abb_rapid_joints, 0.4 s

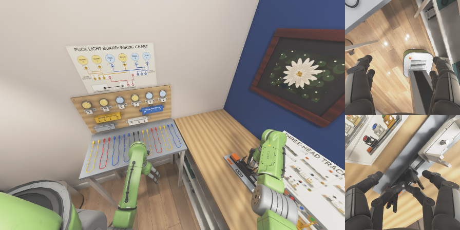R joints 20 23 40 40 133 130 -52, 586 -385 102, -1 0 -100, -97 26 1, 86, tips 18 -51 147, 18 51 146, -18 13 147, -18 -12 147. L joints 8 -28 51 92 67 -156 148, 391 243 78, 0 0 -100, 0 -100 0, 126, tips 18 74 147, 18 -74 147, -18 -74 147, -18 74 147. Torso joints 772. Base. Camera 118 18 791, 77 17 -62, 22 -98 0
T_ROB_R: MoveAbsJ [20.3,23.2,40.2,39.8,132.8,130.0,-52.4], vmax, fine, tool0;
T_ROB_R: g_MoveTo 85.7;
T_ROB_R: Set_thumb [18.5,-50.8,146.7];
T_ROB_R: Set_index [18.4,50.9,146.5];
T_ROB_R: Set_middle [-18.4,13.4,146.7];
T_ROB_R: Set_ring [-18.4,-12.4,146.5];
T_ROB_L: MoveAbsJ [8.4,-28.0,51.4,92.5,66.7,-155.8,148.1], vmax, fine, tool0;
T_ROB_L: g_MoveTo 126.1;
T_ROB_L: Set_thumb [18.4,74.0,146.6];
T_ROB_L: Set_index [18.4,-74.1,146.5];
T_ROB_L: Set_middle [-18.4,-74.1,146.5];
T_ROB_L: Set_ring [-18.4,74.1,146.5];
Set_torso [771.6];
Set_base [0.0,0.0,0.0];

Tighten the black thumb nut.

T_ROB_R: MoveAbsJ [20.3,22.9,37.4,42.7,133.4,129.1,-39.8], vmax, fine, tool0;
T_ROB_R: g_MoveTo 85.4;
T_ROB_R: Set_thumb [18.5,-50.2,146.8];
T_ROB_R: Set_index [18.4,51.0,146.4];
T_ROB_R: Set_middle [-18.4,13.8,146.3];
T_ROB_R: Set_ring [-18.4,-12.5,146.7];
T_ROB_L: MoveAbsJ [8.3,-27.7,51.4,92.1,66.6,-155.8,148.2], vmax, fine, tool0;
Set_base [0.1,0.0,0.0];
